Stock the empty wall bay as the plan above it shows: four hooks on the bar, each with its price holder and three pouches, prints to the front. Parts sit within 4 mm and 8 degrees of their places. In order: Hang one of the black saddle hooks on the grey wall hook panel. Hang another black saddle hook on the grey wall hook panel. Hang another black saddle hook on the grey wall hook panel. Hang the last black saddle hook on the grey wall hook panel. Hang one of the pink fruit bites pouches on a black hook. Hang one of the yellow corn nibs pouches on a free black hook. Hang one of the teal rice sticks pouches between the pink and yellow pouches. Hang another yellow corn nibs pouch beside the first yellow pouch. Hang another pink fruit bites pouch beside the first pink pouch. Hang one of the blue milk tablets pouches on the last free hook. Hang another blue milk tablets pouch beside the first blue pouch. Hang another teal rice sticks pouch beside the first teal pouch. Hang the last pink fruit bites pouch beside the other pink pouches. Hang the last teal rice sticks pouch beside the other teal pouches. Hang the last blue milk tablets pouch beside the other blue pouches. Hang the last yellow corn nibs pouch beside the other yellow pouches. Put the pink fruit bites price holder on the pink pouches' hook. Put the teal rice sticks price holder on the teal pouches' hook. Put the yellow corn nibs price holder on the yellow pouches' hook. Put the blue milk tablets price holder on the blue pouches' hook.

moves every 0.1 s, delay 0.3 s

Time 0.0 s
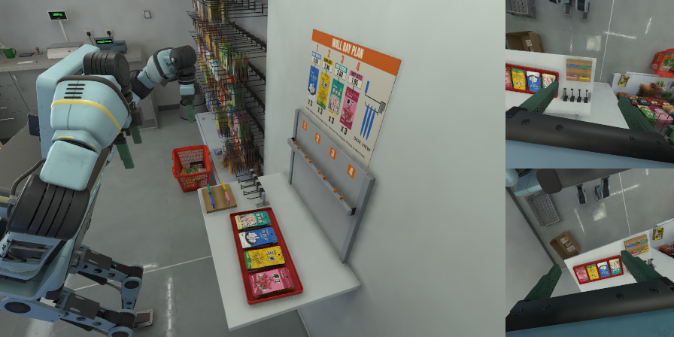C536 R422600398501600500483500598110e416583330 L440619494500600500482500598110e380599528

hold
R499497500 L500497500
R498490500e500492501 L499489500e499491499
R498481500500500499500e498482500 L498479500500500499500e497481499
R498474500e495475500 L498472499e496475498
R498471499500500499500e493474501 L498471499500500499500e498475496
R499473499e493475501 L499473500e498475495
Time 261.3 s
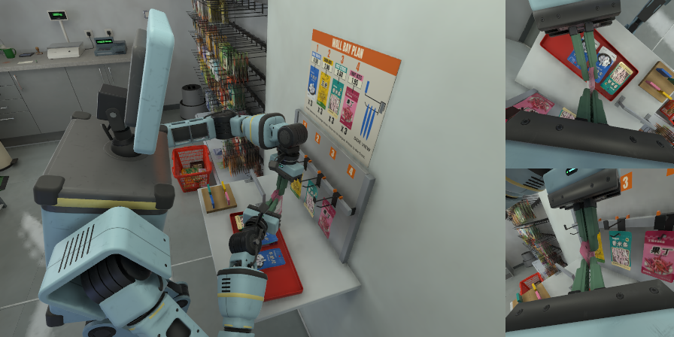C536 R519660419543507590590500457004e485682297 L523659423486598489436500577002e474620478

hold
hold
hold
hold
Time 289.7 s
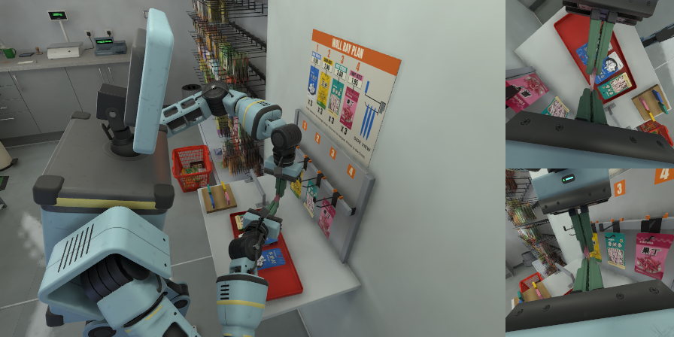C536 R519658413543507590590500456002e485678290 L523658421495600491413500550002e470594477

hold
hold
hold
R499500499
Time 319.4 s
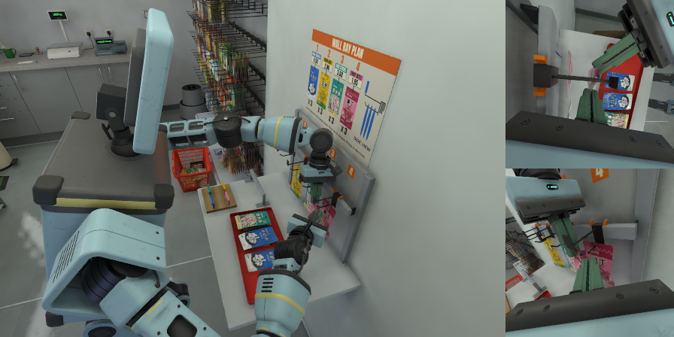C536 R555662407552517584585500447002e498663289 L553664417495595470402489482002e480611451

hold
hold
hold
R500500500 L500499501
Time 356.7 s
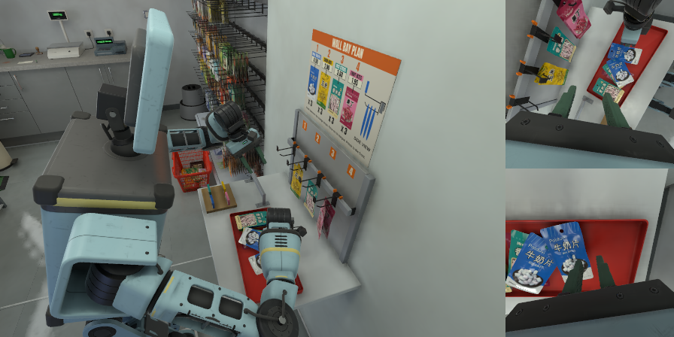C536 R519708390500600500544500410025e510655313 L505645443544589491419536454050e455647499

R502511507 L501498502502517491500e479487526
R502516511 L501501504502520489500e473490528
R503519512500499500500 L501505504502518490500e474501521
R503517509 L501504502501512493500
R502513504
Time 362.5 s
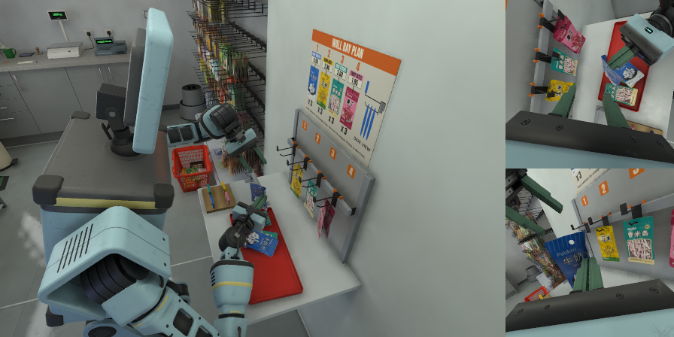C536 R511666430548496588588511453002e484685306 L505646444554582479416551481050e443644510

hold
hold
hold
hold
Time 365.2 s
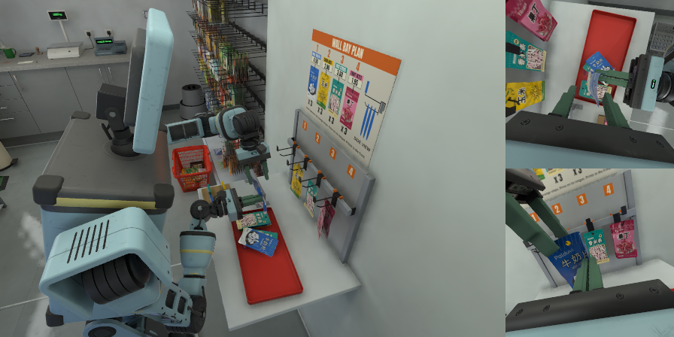C536 R508666428596496529529510405002e453700341 L506657437520596478404514475050e453635505

hold
L500500500
L500500500499500500495
hold
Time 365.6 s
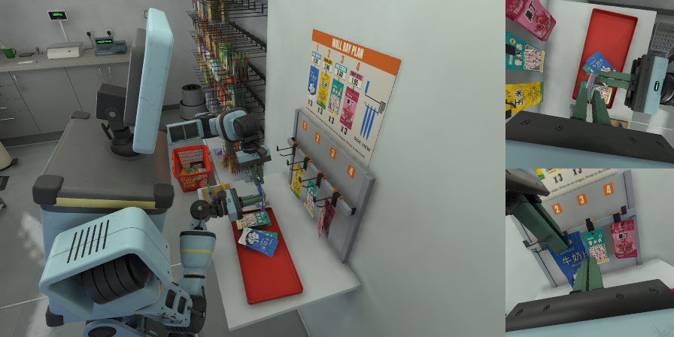C536 R508666428596496529529510405002e453700341 L506658437519596478404514475005e453636505

L500500500500500500500
hold
L500500500
hold
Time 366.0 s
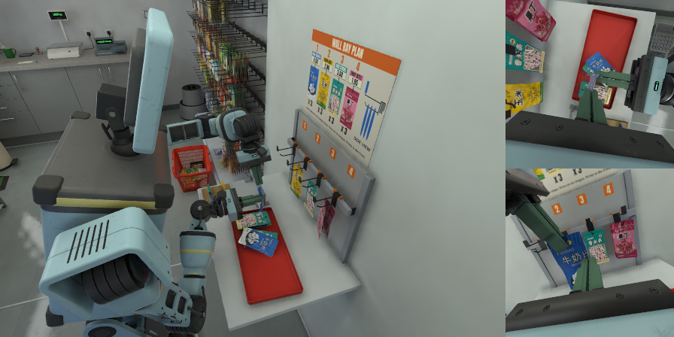C536 R508666428596496529529510405002e453700341 L506658437519595477404513474002e453636505

hold
hold
hold
hold
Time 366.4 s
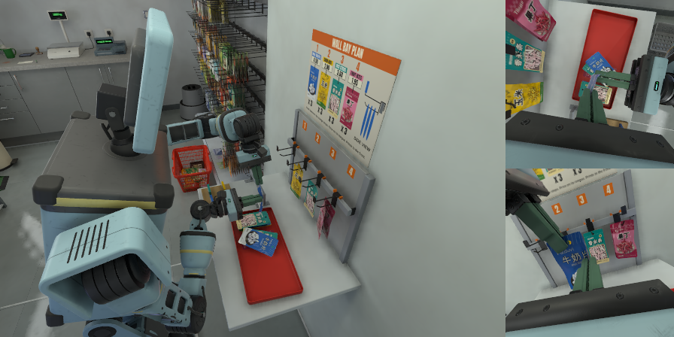C536 R508666428596496529529510405002e453700341 L506658437519595477404513474002e453636505

R500500500500500500528
L500500501
R496501499 L500500505500499500500
R490501497500499500500 L500500512499497501500
R483501498499494502500 L499501521499496502500
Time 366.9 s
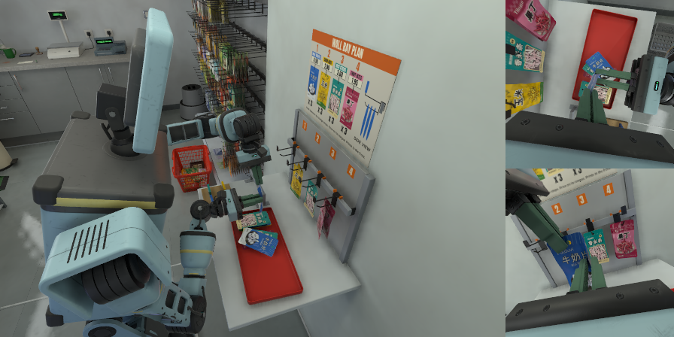C536 R508666428596496529529510405015e453700341 L506658437519595477404513474002e453636505

R479501502497487503500 L499502529499494503500
R480501517495477504500 L499503537499492504500
R484501532495470504500 L500504543498491505500
R488499543497472501500 L502505545498490505500
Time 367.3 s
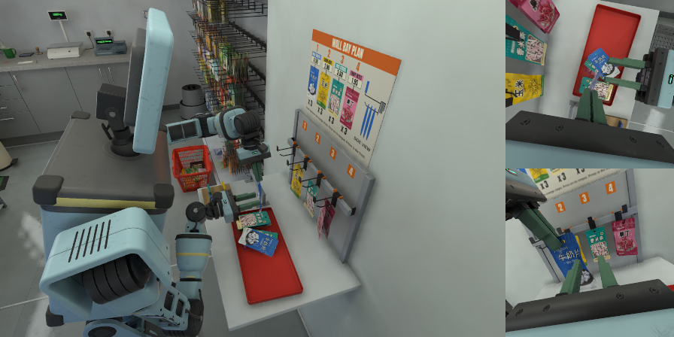C536 R503666427594498535535510407030e451700339 L506659443518596477405511470002e450636508

R491498549499477498500 L503506545498490505500
R493497552501481497500 L504507544498489505500
R494497552502484496500 L506507544498488506500
R495497551503486496500 L510507542499487507500
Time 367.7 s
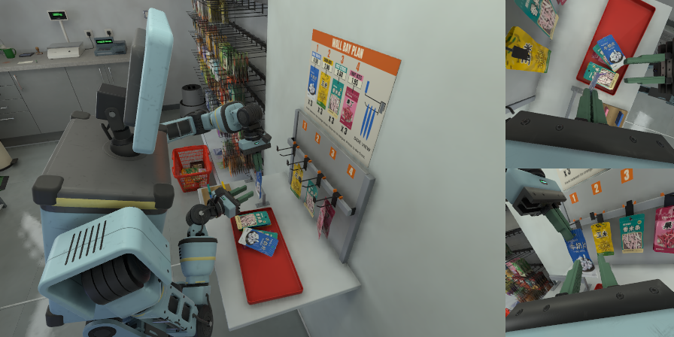C536 R497666442574503567567506426030e459699334 L506660461515596477410504457002e440637514

R497497550504488495500 L513508540499487507500
R497497549504489495500 L515508534499487506500
R497497547504490495500 L516506527499488506500e509494497
R498497537503493496500 L514503517500490505500
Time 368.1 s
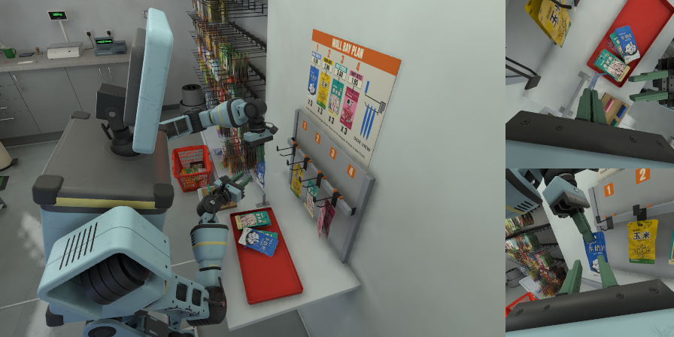C536 R494665464557497582582503443030e468694344 L509664480510597476419494441002e435636517

R499498525502496498500 L510502510500493503500
R499498512501498499500
R499500504 L501500501
hold
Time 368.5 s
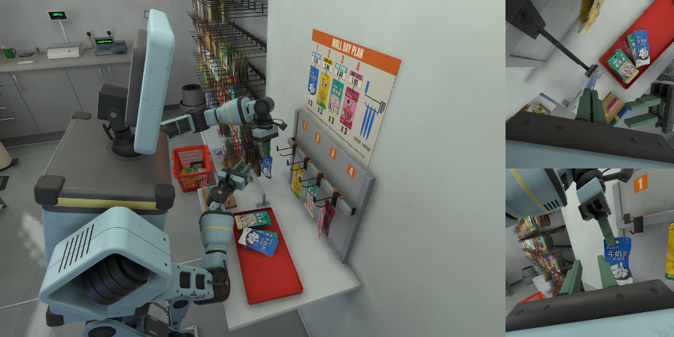C536 R493664481546489588588500453030e470689357 L515666490505597476430486429002e439634516

hold
hold
hold
hold
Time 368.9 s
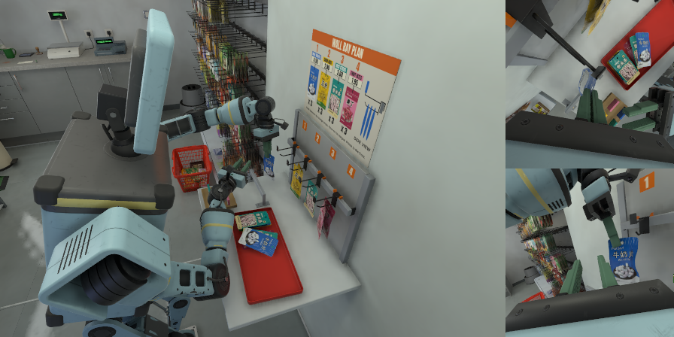C536 R492664483545488588589500454030e469688359 L516666491506597476432486428002e440634515

hold
hold
hold
hold
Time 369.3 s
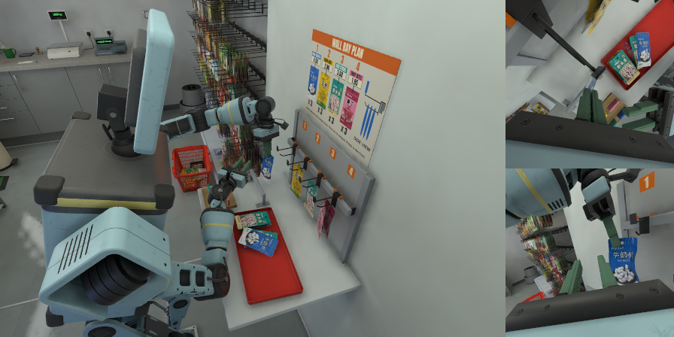C536 R492664483545488588589500454030e469688359 L516666491506597476432486428002e440634515

hold
hold
hold
hold
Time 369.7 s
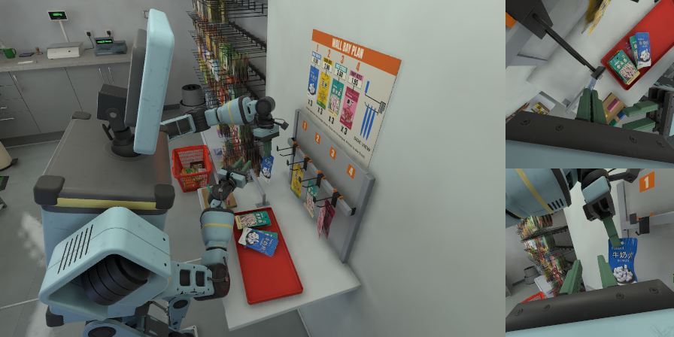C536 R492664483545488588589500454030e469688359 L516666491506597476432486428002e440634515

hold
L503498498499502501500
L507496496498505502500
L511493494498509502500
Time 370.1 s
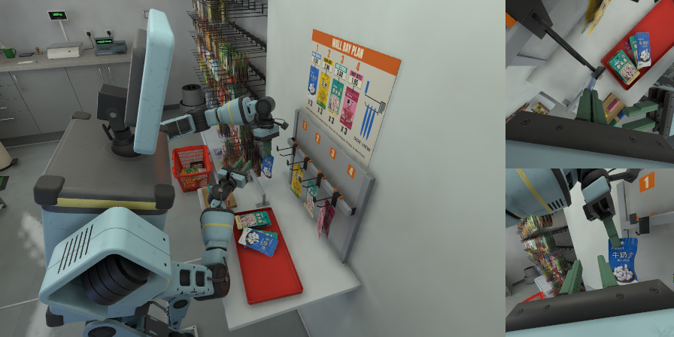C536 R492664483545488588589500454030e469688359 L516666491506597476432486428002e440634515

L513492493497512503500
L513492494497511503500
L512493496498508502500e518488487
L509495499499505501500e510488492
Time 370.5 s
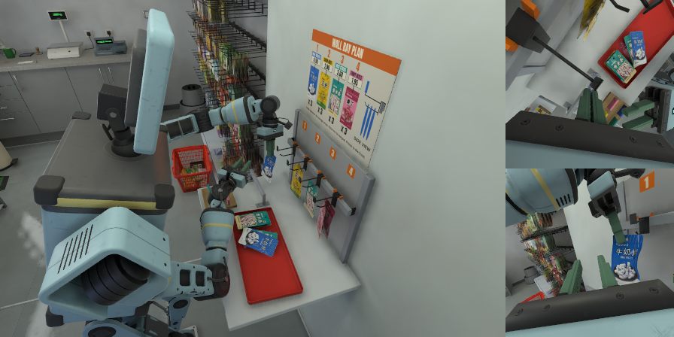C536 R492664483545488588589500454030e469688359 L519664489501596473425483436002e444633513

L505498500e505491497
L502501501
hold
hold
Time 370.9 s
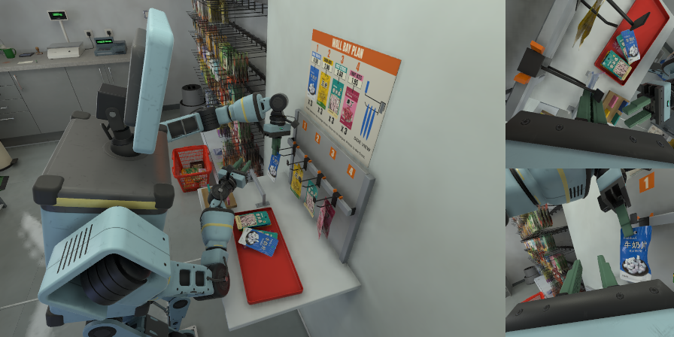C536 R492663483545488588589500454030e469688359 L524662488495595470419478445002e452628507

hold
hold
hold
hold
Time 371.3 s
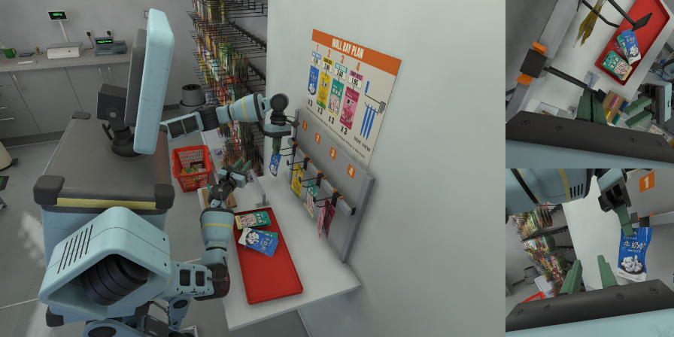C536 R492664483545488588589500454030e469688359 L524662488495595470419478445002e452627507

hold
hold
hold
hold
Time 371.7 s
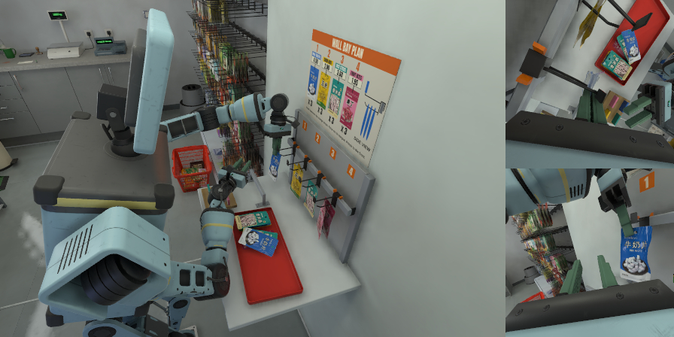C536 R492664483545488588589500454030e469688359 L524662488495595470420478445002e452628507

hold
hold
hold
hold
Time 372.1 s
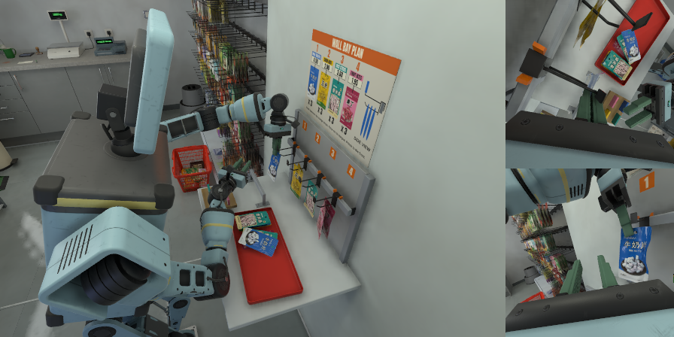C536 R492664483545488588589500454030e469688359 L524662488495595470420478445002e452628507

hold
hold
hold
hold
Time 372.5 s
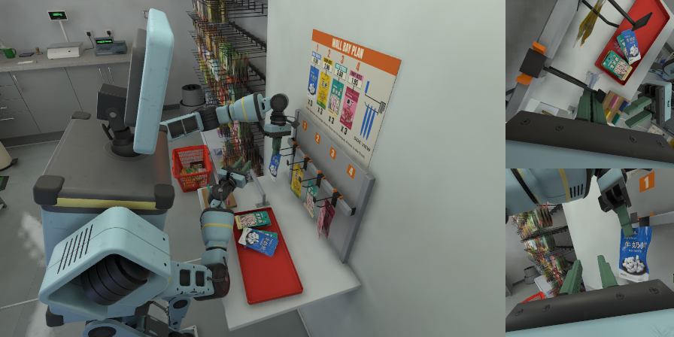C536 R492664483545488588589500454030e469688359 L524662488495595470420478445002e452628507

hold
hold
hold
hold
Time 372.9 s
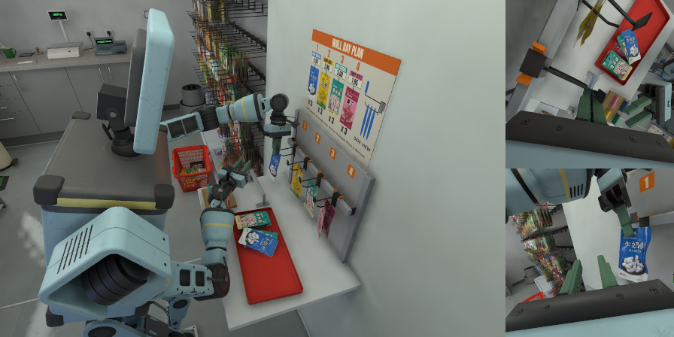C536 R492664483545488588589500454030e469688359 L524662488495595470420478445002e452628507

hold
L501500500500502500500
L502500500499504500500
L502499500498506499500
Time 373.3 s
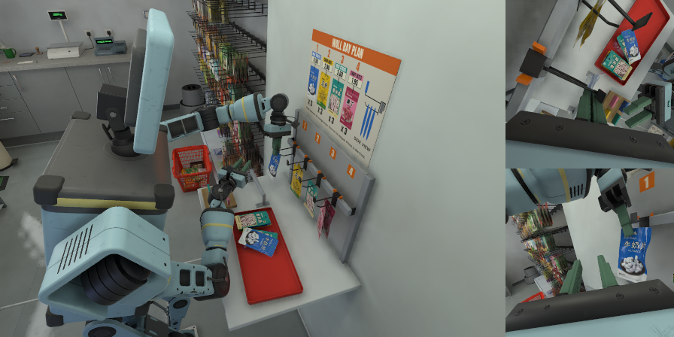C536 R492664483545488588589500454030e469688359 L524662488495595470420478445002e452628507

L502499500498508499500
L502499500498509499500
L503500500498509500500
L502500501499507500500
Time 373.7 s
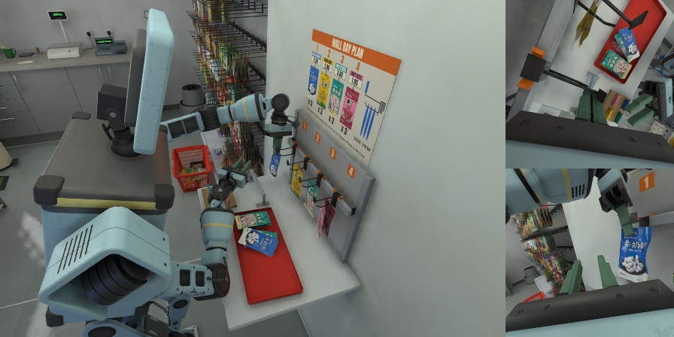C536 R492664483545488588589500454030e469688359 L524662488494595469417478449002e453627506

L501500500500505500500
hold
hold
hold
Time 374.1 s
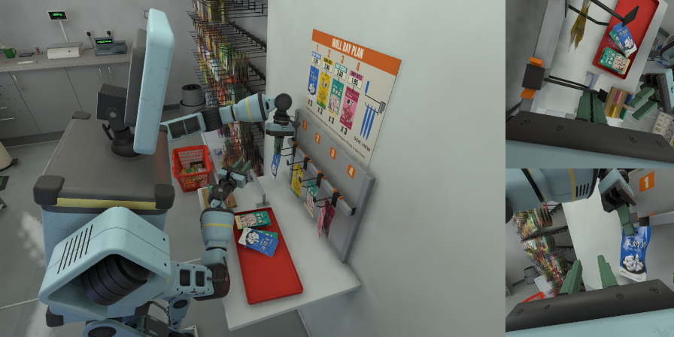C536 R492664483545488588589500454030e469688359 L525662488490594468411477461002e456626504

hold
hold
hold
hold
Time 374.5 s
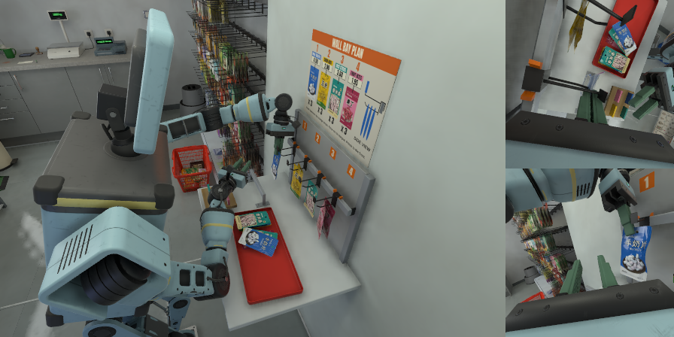C536 R492664483545488588589500454030e469688359 L525661488490594468410477463002e456626504

hold
hold
hold
hold
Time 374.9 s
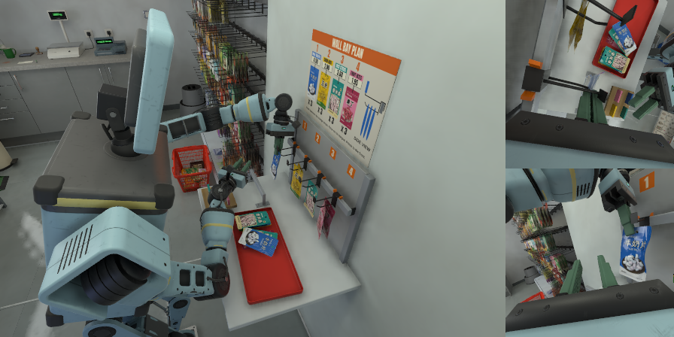C536 R492664483545488588589500454030e469688359 L525661488490594468410477463002e456626504

hold
hold
hold
hold
